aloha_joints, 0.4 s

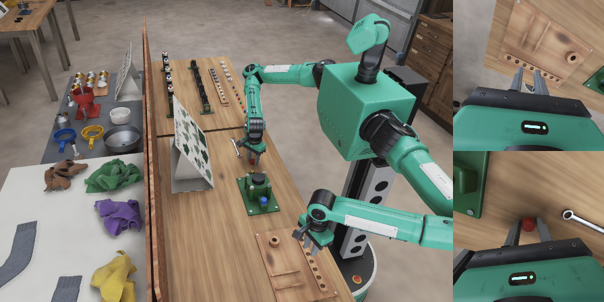R joints 66 51 -95 126 62 -80 45, 409 -193 17, 1 0 -100, 56 -83 0, 36. L joints 112 88 -120 127 -94 83 -125, 402 432 157, 0 0 -100, 27 -96 0, 24. Torso joints 691. Base. Camera 818 1016 1083, -17 -76 -62, -98 22 1
[1.952, 1.533, -2.098, 2.220, -1.646, 1.446, -2.180, 0.22, 1.145, 0.882, -1.662, 2.197, 1.091, -1.396, 0.780, 0.33, 0.691, 0.000, 0.000, 0.000]

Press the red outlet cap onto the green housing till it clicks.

[1.952, 1.532, -2.098, 2.220, -1.646, 1.446, -2.180, 0.22, 1.147, 0.880, -1.662, 2.198, 1.089, -1.403, 0.785, 0.00, 0.691, 0.000, 0.000, 0.000]
